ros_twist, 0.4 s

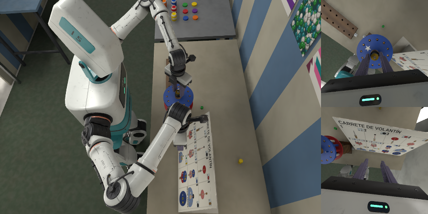R 379 -249 315, 0 0 -100, -8 -100 0, 48. L 392 47 247, 0 0 -100, 69 -72 0, 37. Base. Camera 358 -588 1226, -5 49 -87, 100 -4 -8

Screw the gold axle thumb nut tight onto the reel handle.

right_twist: {linear: {x: 0.000, y: 0.000, z: 0.000}, angular: {x: 0.00, y: 0.00, z: 0.00}}
right_gripper: {position: 0.048}
left_twist: {linear: {x: 0.001, y: 0.001, z: 0.000}, angular: {x: 0.00, y: 0.00, z: 0.00}}
left_gripper: {position: 0.017}
cmd_vel: {linear: {x: 0.000, y: 0.000}, angular: {z: 0.000}}
